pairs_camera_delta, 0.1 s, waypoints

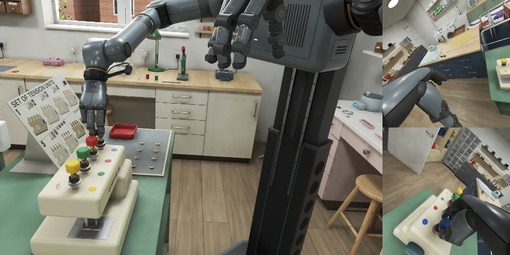R -262 4 828, -7 91 40, 7 40 -91, 21, tips 17 29 123, 25 67 124, 6 66 125, -13 42 57. L 80 -100 384, -6 92 40, 78 -20 59, 96, tips 17 13 122, 29 -106 123, 6 -107 125, -18 -107 121. Camera 597, 6 -92 -40

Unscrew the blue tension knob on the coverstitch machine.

R: position x=-1 y=-1 z=+0 rotation rx=+1.3 ry=-19.7 rz=-8.5 grip=-15 thumb thumb_x=+1 thumb_y=+14 thumb_z=-4 index index_x=-1 index_y=-7 index_z=-2 middle middle_x=+0 middle_y=-8 middle_z=-3 ring ring_x=+0 ring_y=+0 ring_z=+0 | L: position x=-1 y=-1 z=+1 rotation rx=+0.0 ry=+0.2 rz=+0.1
